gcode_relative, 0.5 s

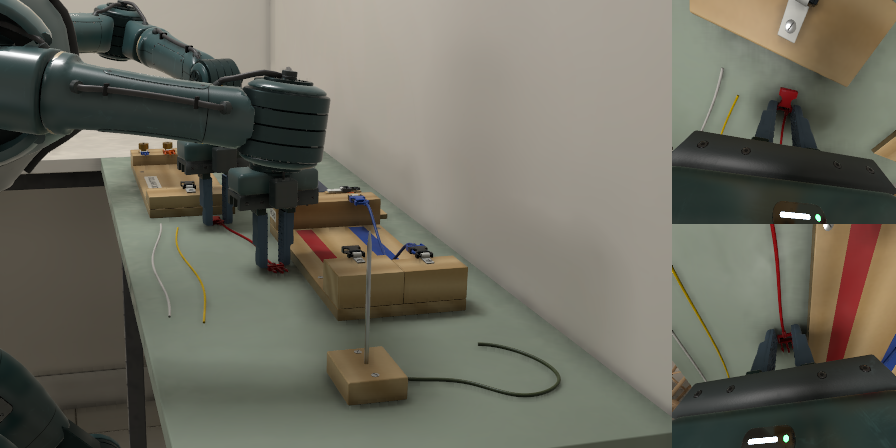R 401 -24 816, -1 0 -100, 99 17 -1, 22. L 364 199 815, 0 0 -100, 99 17 0, 21. Base. Camera 120 -1278 1222, 27 92 -27, 96 -28 2

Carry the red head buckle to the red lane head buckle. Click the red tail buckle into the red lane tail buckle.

T1 G91 G1 X-0.8 Y1.0 Z22.6 A0.0 B0.0 C0.0 S0.0
T2 G91 G1 X0.0 Y-0.1 Z14.4 A0.0 B0.0 C0.0 S0.2
